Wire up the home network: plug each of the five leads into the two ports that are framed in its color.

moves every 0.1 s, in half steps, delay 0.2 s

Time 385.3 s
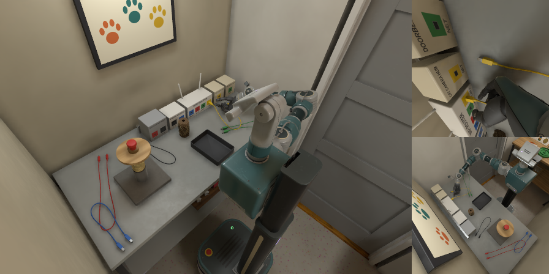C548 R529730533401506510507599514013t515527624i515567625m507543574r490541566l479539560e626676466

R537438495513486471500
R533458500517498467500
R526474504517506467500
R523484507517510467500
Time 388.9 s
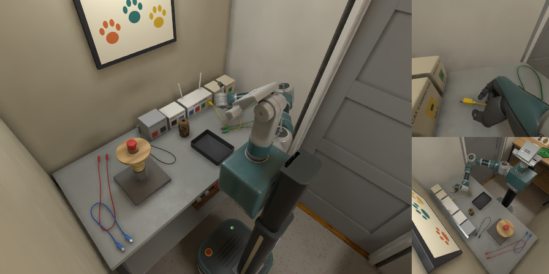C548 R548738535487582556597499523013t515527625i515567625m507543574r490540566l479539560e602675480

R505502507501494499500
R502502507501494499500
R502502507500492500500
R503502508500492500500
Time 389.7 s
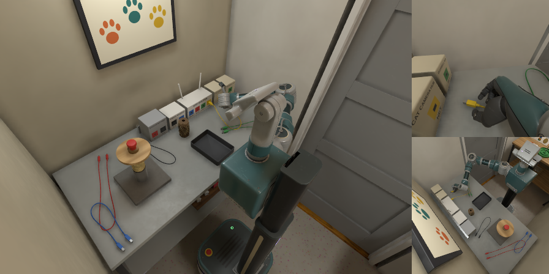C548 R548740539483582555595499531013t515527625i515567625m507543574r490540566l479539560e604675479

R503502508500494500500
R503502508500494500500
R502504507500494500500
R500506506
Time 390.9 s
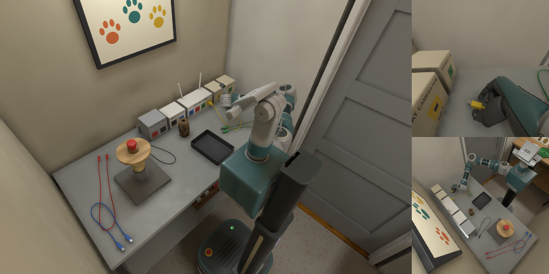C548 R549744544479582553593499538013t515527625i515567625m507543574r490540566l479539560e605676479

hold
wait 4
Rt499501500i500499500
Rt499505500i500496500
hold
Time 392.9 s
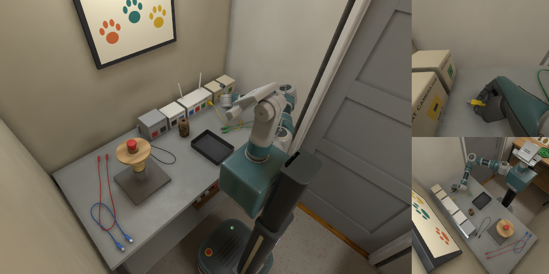C548 R549744544479582553593500538000t516538624i518559625m507543572r490540564l479539557e605676478

Rt501509497i501490497m500500497r500500497l500500498
hold
R500496497t501511497i501489497m500500497r500501497l500501498
R500476497499500501500t502517494i503483494m500500497l500501498
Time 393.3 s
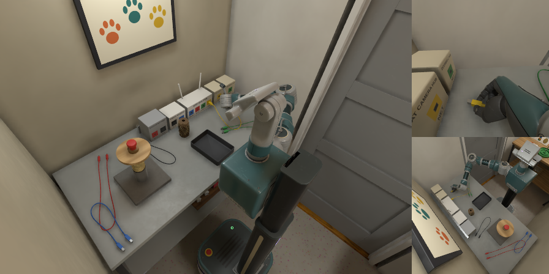C548 R549744544479582553593500538000t515537624i516559625m507543568r490540560l479540554e605676479

R501450499497498503500t502518493i503482493m500500497
R503434500492496512500t502519493i503481493m500501498r499501499l500501499
R506434503483492522500m500501498r499501499l500501499
R507452504476490527500
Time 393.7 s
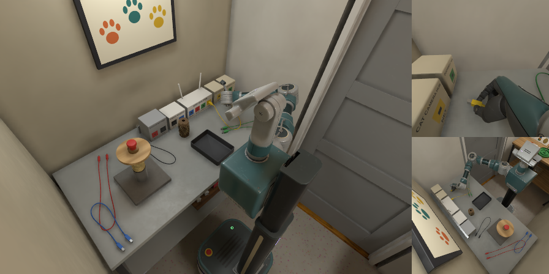C548 R549740544477582552592501538000t515537624i516559625m507543565r491541557l479541552e607675478

R507472507476490527500
R505486507476490527500i504481492r500501499
R505492507473490527500
R506494505474490528500
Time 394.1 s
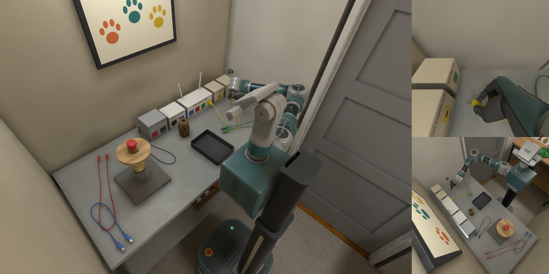C548 R550729545458583536587526542000t515537624i516559625m507545563r490542557l478542551e616673474

R506496505474490528500
R506494505476490527500t503519493
R503492506477488528500t504519493i500482492
R503488506479488529500
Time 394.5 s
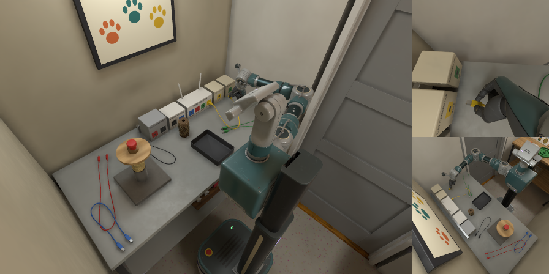C548 R550729546439578516576551540000t514537624i519558625m507544563r490543556l478542551e620673471

R503486506479488532500t505519493
R500486506479488532500
R499486507480490531500
R496488504482492532500
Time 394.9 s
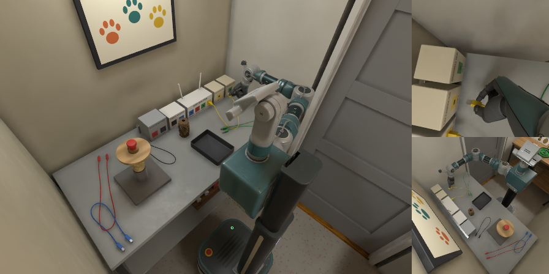C548 R550726547423563499559572536000t515537624i517558625m507544563r490543556l478542551e621673471

R496492502480494533500
R493500499479496532500
R490504496479498532500
R490512493479502532500e482510514
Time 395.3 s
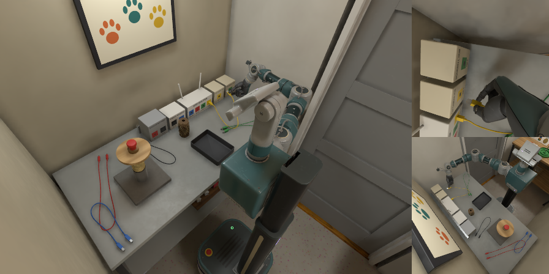C548 R549724548412545488541587528000t516537624i517558625m507544563r490543556l478542551e619674472

R488516492479504532500
R483528495479506532500
R481546497480506531500
R482554502485504522500
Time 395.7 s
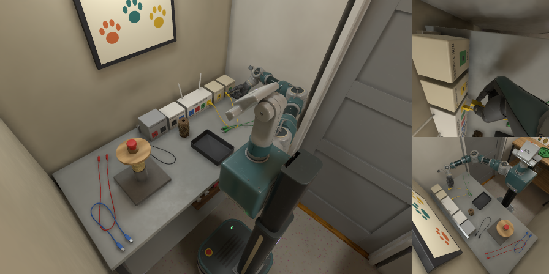C548 R546726548403518484516598512000t516537624i517558625m507544563r490543556l478542551e616676474

R486554503492502512500
R490534502
R496512499
R500498494500502500500
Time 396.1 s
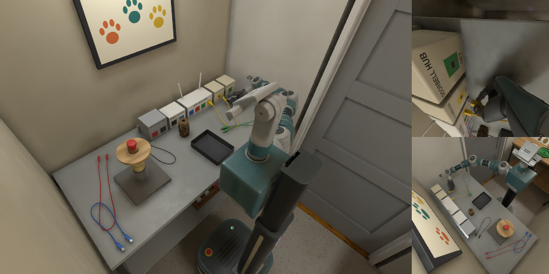C548 R543737549401503485503600502000t516537624i517558625m507544563r490543556l478542551e609684476

hold
hold
R492498500494498497500
R482496502488498495500t505519493
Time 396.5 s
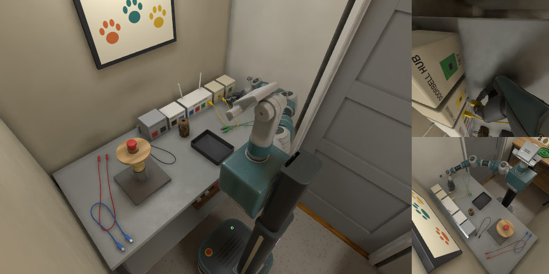C548 R543737549401503486502600502000t516537624i517558625m507544563r490543556l478542551e608685477

R477496501487498494500
R480494501488498495500
R487494502491498498500
R493496502
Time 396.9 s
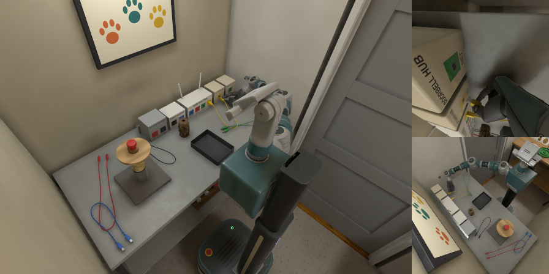C548 R539737550401505484506600494000t518537624i517558625m507544563r490543556l478542551e603685479

R496498502
R497498503
R494498503t503523490i503478490
R492498503t504527488i504475488
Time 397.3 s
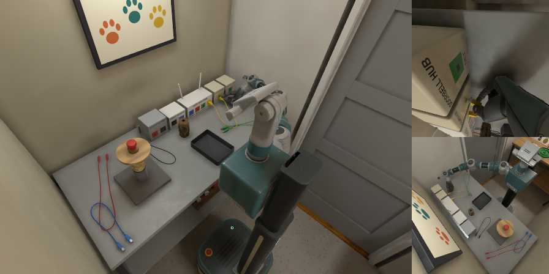C548 R538737551401505484507599492000t517537624i517558625m507544563r490543556l478542551e597686480

Rt505531485i505472485
Rt507534483i507468483
R493496499t507537480i508465480
Rt507538478i508463478
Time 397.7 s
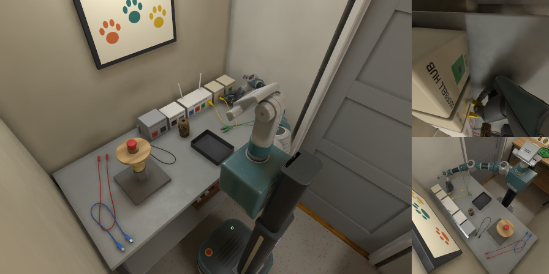C548 R538737552402505483507599492000t516537624i516558625m507544563r490543556l478542551e594687481

hold
hold
R495496493
R498496487
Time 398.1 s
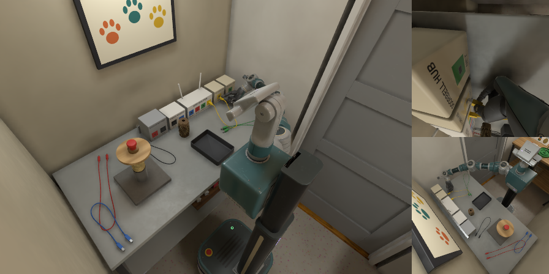C548 R538737552402505483507599491000t516538624i516559625m507544563r490543556l478542551e593687481

R501496487506500505500
R502496491510500509500
R500496497509500508500t505531485i507468483m500501499r500501499
R497496500t503523490i505475488m500501498l500500499
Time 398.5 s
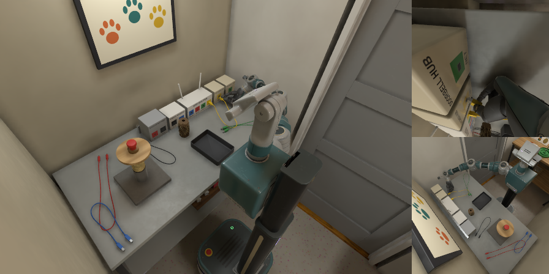C548 R538737551401503483504600494000t517538624i516559625m507544563r490543556l478542551e597686480

R493496502t501517494i503482493
R492496503
Rt502522491i504478490m500500501
Rt504527488i505474488
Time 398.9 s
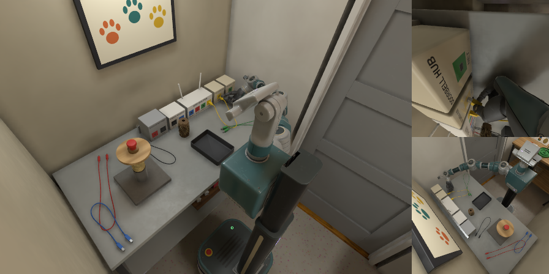C548 R538736552401501483502600497000t517537624i516558625m507545561r490543555l478542550e598687480

Rt505530486i506471485l500500501
Rt505533483i505467482r500500501
Rt505537480i507464479
R500496497t506538479i508463478l501500500
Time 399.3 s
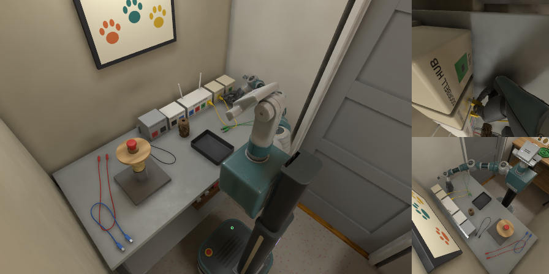C548 R538736553401502483502600497000t516537624i516558625m507545562r490543555l478542550e596688480

R501498501
R505498507500502500500i508463477
R503498506500514500500
R500498500500526500500
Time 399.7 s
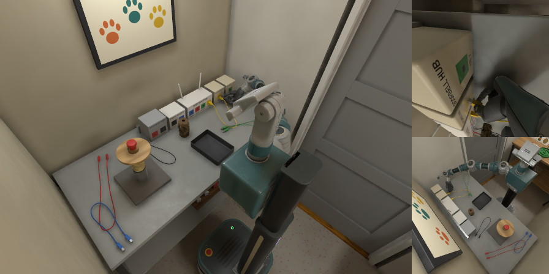C548 R538737553401502483502600497000t515538624i516558625m507545562r490543556l478542551e595688481

R503496494500534500500
R503496494500536500500
R501496496500538500500
R501496496500538500500
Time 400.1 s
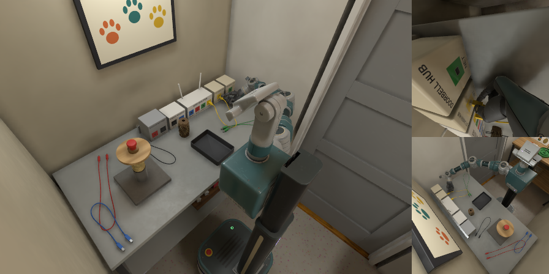C548 R538737554400502501502600496000t515538624i516558625m507545562r490543556l478542551e605685478

R503496494500538500500
R503496494499536499500
R503496497500526500500t506539478
R504496498500514500500
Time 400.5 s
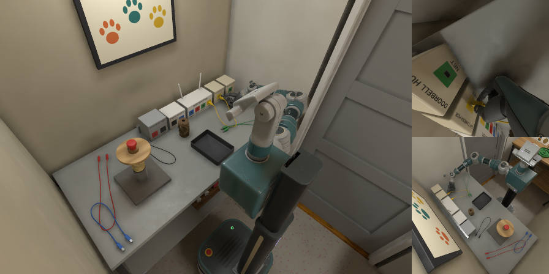C548 R538737554404502527501600496000t514538624i516558625m507545562r490543556l478542551e617682472

R504496501
hold
Rt507540477i508461476
R506496503501502501500t508542474i509459473
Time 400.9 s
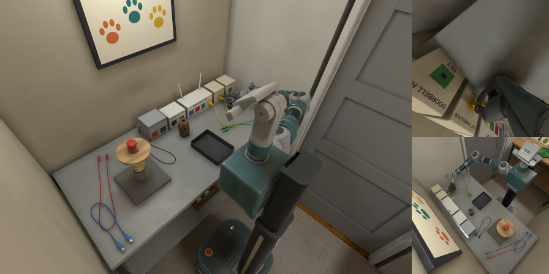C548 R538737554406502534501600496000t513538624i516558625m507545562r490543556l478542551e621680470

R507498504503502503500
R506498505t508542474
R502496507
R500496508
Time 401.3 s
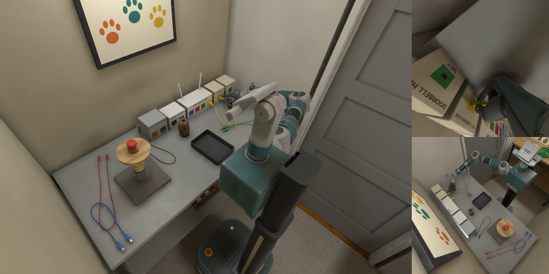C548 R538737554406501534500600496000t513539623i516560625m507545562r490543556l478542551e621681470

R498496509
R496496510
R495496512
R492496515
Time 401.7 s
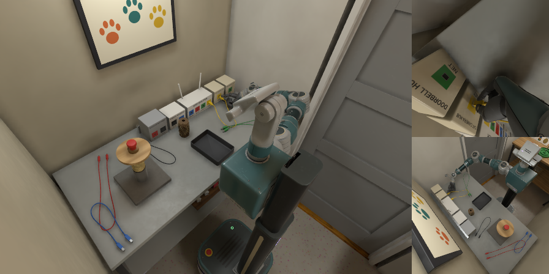C548 R538737555406501534500600496000t512541623i515561625m507545562r490543556l478542551e620681471

R491494516
R489494515
R487496515
R485496516
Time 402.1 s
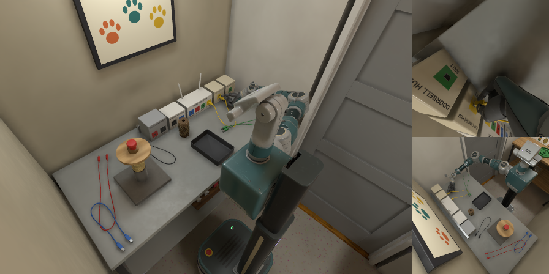C548 R538736555406501534500600496000t510542622i515562626m507545562r490543556l478542551e619681471

R481496518e481500512
R480496519e481498509
R477496517
Rt515536478i509458473
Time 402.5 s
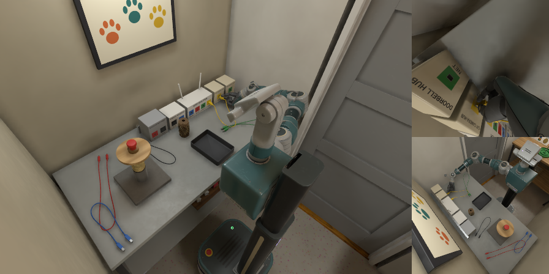C548 R538736557406501535500600496000t506544621i516559625m507545562r490543556l478542551e618681472

hold
hold
R482502499t515534480i509459474
R484504491t513521490i505470485m500498503r500498502l500499501
R485504487t511499501i501491497m499498508r500496505l501499504
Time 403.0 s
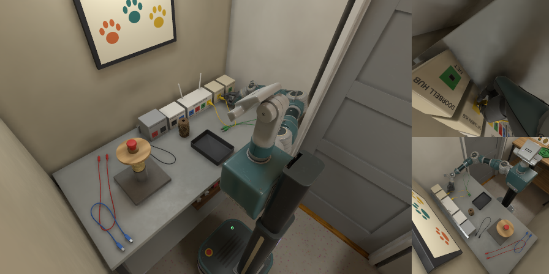C548 R538736558406502535501600496000t505545620i516559625m507545562r490543556l478542551e617681473

R485504484t509487503i498504500m499497509r500498508l501498508
R485504487t509486503i498507500m499499508r500499508l501498507
R488498486t506488502i497510501m500500502
R496498480t502494501i497512502m500501502
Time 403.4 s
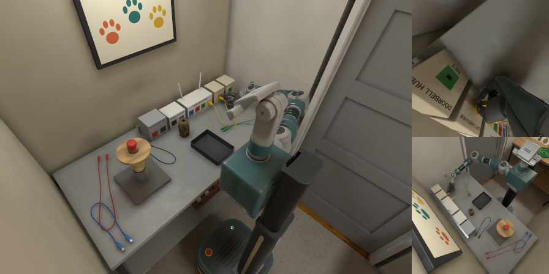C548 R537737557407501536500600497000t511538623i517556624m506543569r490540561l479541555e619680472

R506498473t500499500i497512503m500501502l500500501
R513498471t499502500
R522498476t499502500i500499500
R522500479i500496500
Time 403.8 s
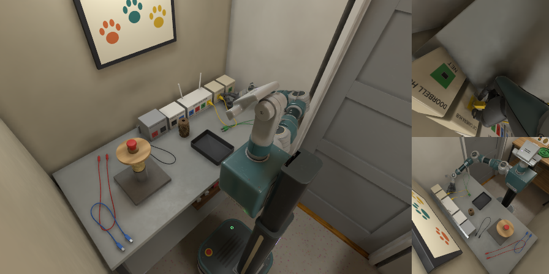C548 R537737554406501535500600497012t516528624i515566625m506543573r490540566l479539559e620680471

R518498481
R511498485i500498500
hold
hold
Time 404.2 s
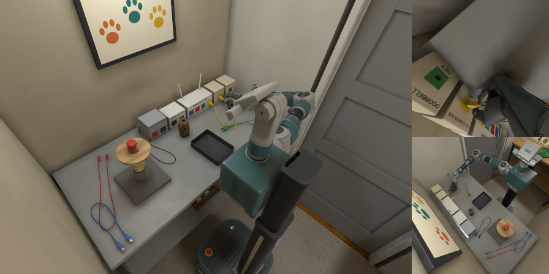C548 R541737550406501535499600497010t515530624i515565626m506543574r490540566l479539560e625678467

hold
R499498499
R499500499t500502500i501496500
Rt500505500i501494500
Ri501494500
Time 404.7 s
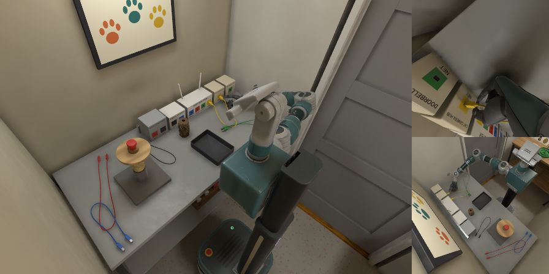C548 R542737549406501535499600497009t515530624i515564626m506543574r490540566l479539560e626678467

Rt499505500i500494500
Rt499504500i500494500
Rt500504500i501494500
Rt500505500i501494499
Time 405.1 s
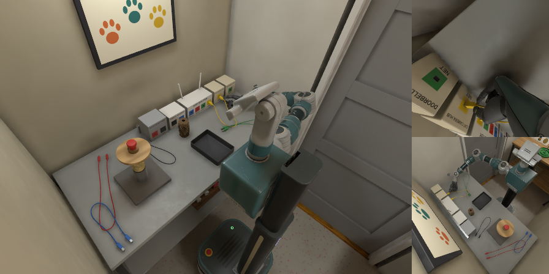C548 R542737549406501535499600497002t515534624i516559626m506543574r490540566l479539560e625678467

Rt500505500
Rt500505500
Rt501504499i501495499
Rt501504498i501494498m500500497r500500498l500500498
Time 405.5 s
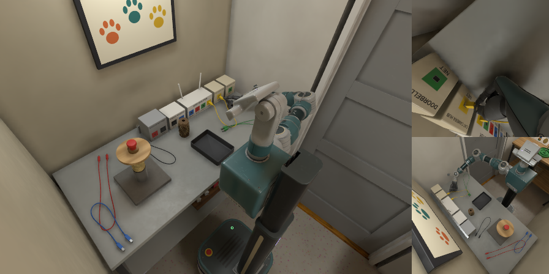C548 R542737549406501535499600497000t515539625i517552626m506543574r490540566l479539560e625678467

Rt501504498r500500497
Rm500500497r500500497l500500497
Rm500500497r500500497
R499496499r500501498l500501498
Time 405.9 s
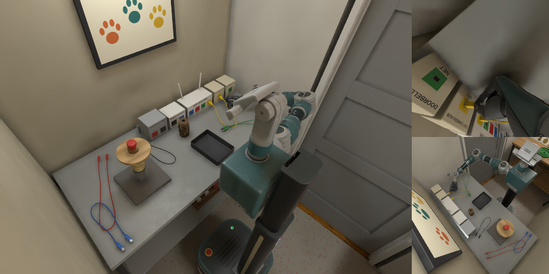C548 R542737549406501535499600497000t515540624i517551625m506544572r490540564l479539558e625678467

R497494500m500500498
R496494502r500501499
R494496503m500500499l501500499
R496496504t500504499
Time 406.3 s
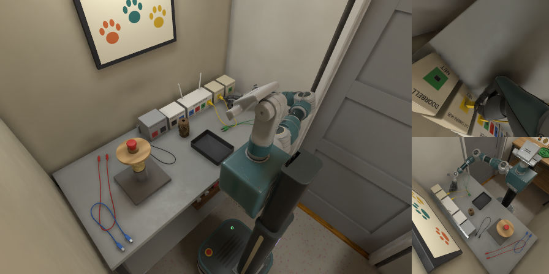C548 R542737550406501535499600497000t515540624i517551625m506544569r490541561l478540556e625678467

R496496504i501496499
R493496505
R492496506t500504498
R492496506
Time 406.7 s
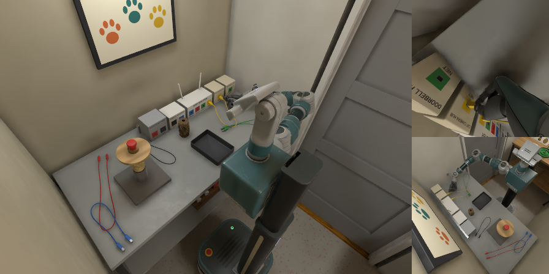C548 R542737551406501535500600497000t515539625i517551625m506544568r490541561l479540555e624679468

R490496505i500497499
hold
hold
R497498494
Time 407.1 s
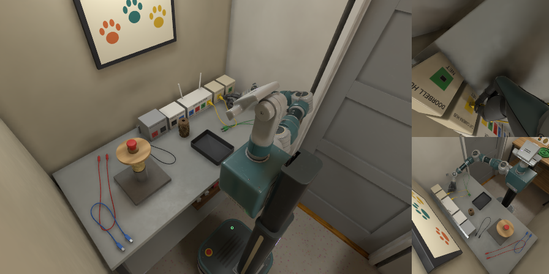C548 R540736553407501536500600497000t515539624i517550625m506544568r490541561l479540555e623679469

Rt501504499
Ri501498499
hold
hold
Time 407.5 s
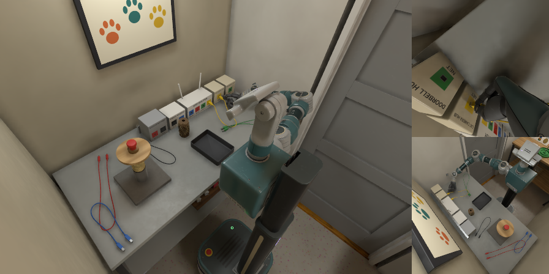C548 R540736553407501536499600497000t515539624i517550625m506544568r490541561l479540555e623679469

hold
hold
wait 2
R497496503
R498496509
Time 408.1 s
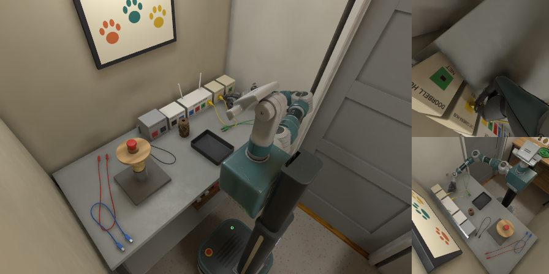C548 R540736553406501535499600497000t515539624i518550625m506544568r490541561l479540555e623679469

R499496507
hold
Rt500503499
hold
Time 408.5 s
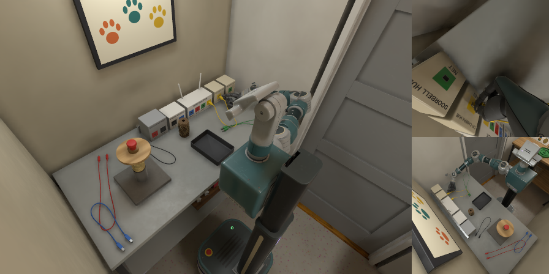C548 R540736554406501535500600497000t515539624i518551625m506544568r490541561l479540555e621680470

hold
R499496504
R498494509
hold
R499496499
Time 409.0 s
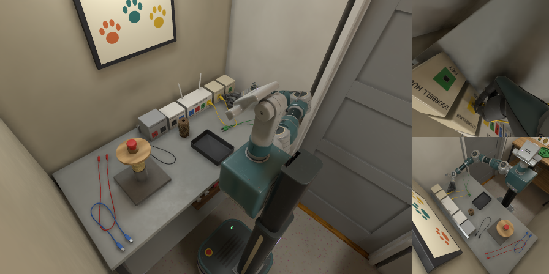C548 R540736555406501535500600497000t515539624i518551625m506544568r490541561l479540555e621680470

hold
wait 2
R499496501
R497494506
R497496506
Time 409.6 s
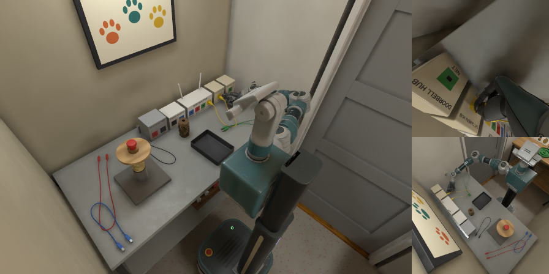C548 R540736556406501535499600497000t515539624i518551625m506544568r490541561l479540555e621680470

hold
hold
hold
hold
